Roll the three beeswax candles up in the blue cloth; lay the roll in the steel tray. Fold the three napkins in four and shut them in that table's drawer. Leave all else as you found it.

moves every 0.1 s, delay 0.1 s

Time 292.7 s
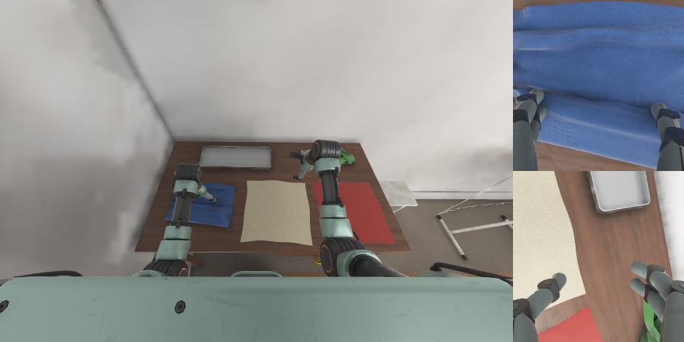C554 R549657368484591537522466592079t500451646i512547647m488547647e562624269 L437681335490599500599510500126t500575645i512425647m488426647e447628256 E500555

L501503501
hold
hold
L502501499
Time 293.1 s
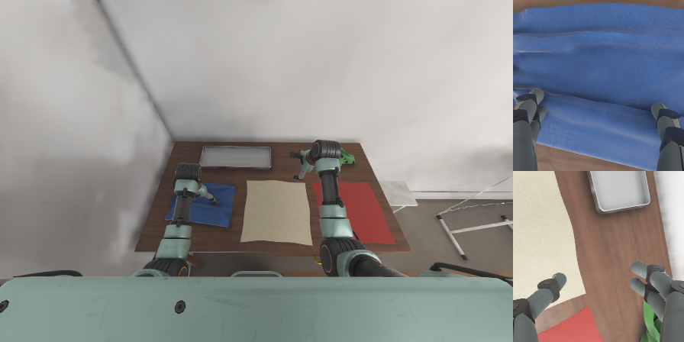C554 R549657368484591537522466592079t500451646i512547647m488547647e562624269 L437681336490599500599510500126t500575645i512425647m488426647e447628256 E500555

hold
hold
hold
hold
L501496499
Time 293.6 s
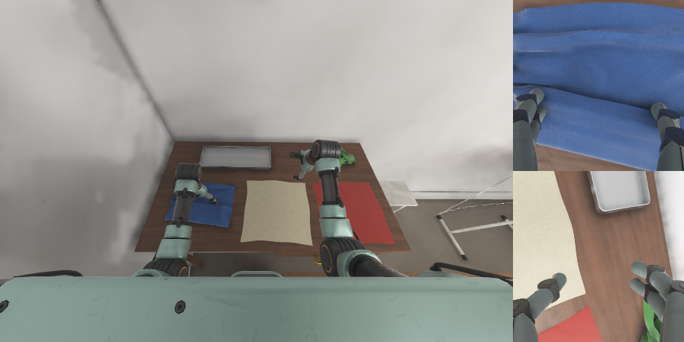C554 R549657368484591537522466592079t500451646i512547647m488547647e562624269 L437681336490599500599510500126t500575645i512425647m488426647e447628256 E500555

L501492500
L502491500
L502492499
L502493496
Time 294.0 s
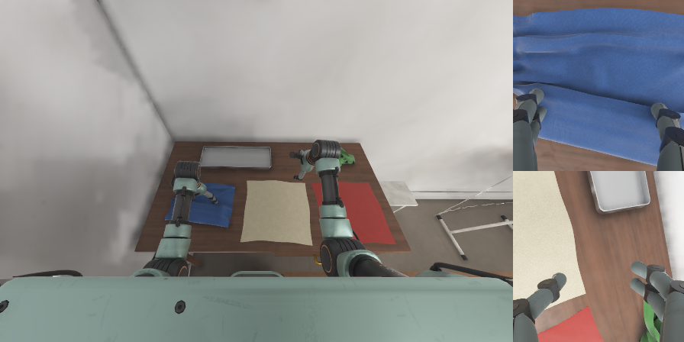C555 R549657368484591537522466592079t500451646i512547647m488547647e562624269 L437677336490599500599510500126t500575645i512425647m488426647e447628256 E500555

L502494491
L503497487
L503498486
L502500488
